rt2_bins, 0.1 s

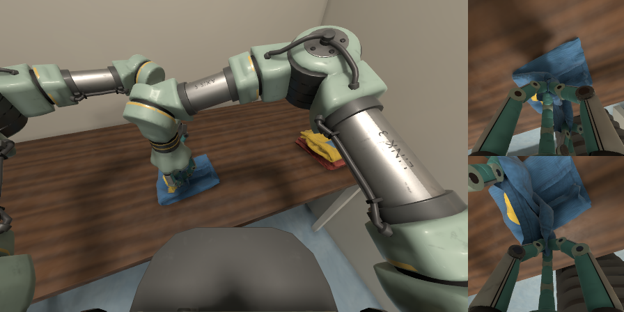R 393 157 910, 12 7 -99, -59 -79 -13, 2, tips 0 -6 147, 8 5 144, -8 8 148. L 521 205 910, -8 -7 -99, 44 -90 3, 3, tips 0 13 144, 7 -1 147, -8 -1 146. Base. Head 0 45. Camera 110 -5 1286, 70 0 -71, 0 -100 0

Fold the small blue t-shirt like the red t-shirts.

0 128 129 128 128 128 128 177 128 128 128 128 128 128 128 128 128 128 129 128 128 128 128 183 128 128 128 128 128 128 128 128 128 128 129 128 128 128
